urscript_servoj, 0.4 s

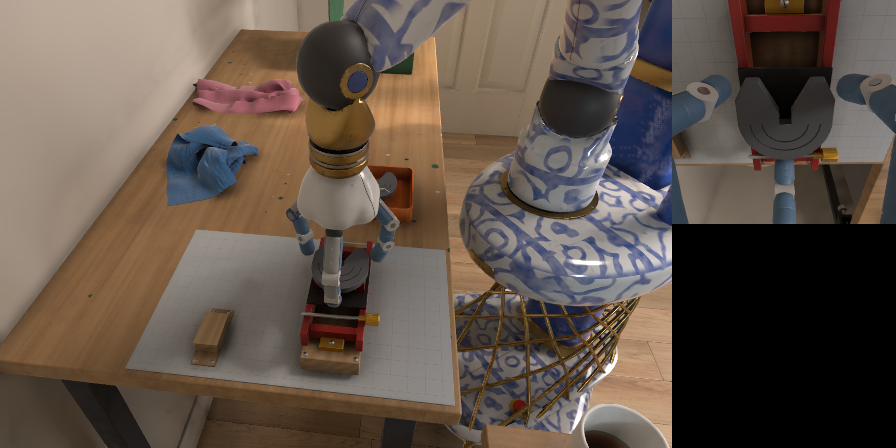R joints -28 22 -26 101 11 60 -116, 500 50 75, -1 -1 -100, -39 92 0, 85, tips 0 -50 146, 44 25 146, -44 26 146. Torso joints 404. Base. Camera 703 414 504, -36 -66 -66, -88 48 0
servoj([-0.4847, 0.3852, -0.4615, 1.7705, 0.1881, 1.0390, -2.0210])
rq_move(103)
set_thumb([0.000, -0.050, 0.146])
set_index([0.044, 0.025, 0.146])
set_middle([-0.044, 0.026, 0.146])
set_torso([0.404])
set_base([0.000, 0.000, 0.0000])

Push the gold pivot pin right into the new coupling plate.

servoj([-0.5925, 0.2934, -0.4787, 1.7853, 0.0393, 1.0469, -1.8905])
rq_move(142)
set_thumb([0.000, -0.038, 0.146])
set_index([0.032, 0.019, 0.146])
set_middle([-0.033, 0.019, 0.146])
set_base([0.000, 0.000, -0.0001])
